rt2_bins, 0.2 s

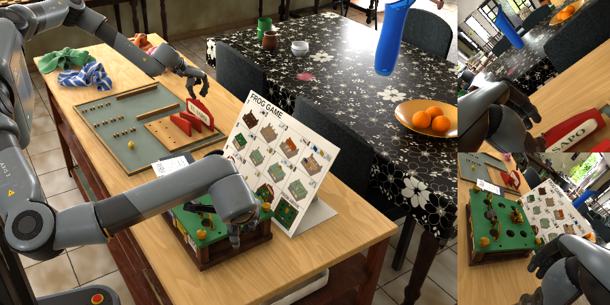R 553 -434 242, 0 0 -100, 54 84 0, 33, tips 16 22 123, 26 71 124, 6 71 124, -13 40 67. L 662 417 143, 6 2 -100, -95 -30 -6, 21, tips 17 -28 123, 25 -65 125, 6 -65 124, -13 -41 66. Base. Camera 326 -1125 983, 23 78 -58, 96 -29 -1

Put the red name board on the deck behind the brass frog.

0 128 128 128 128 128 128 167 128 128 128 128 128 128 128 128 128 128 128 128 128 128 127 128 128 128 197 128 128 128 128 128 128 128 128 128 128 128 128 128 128 128
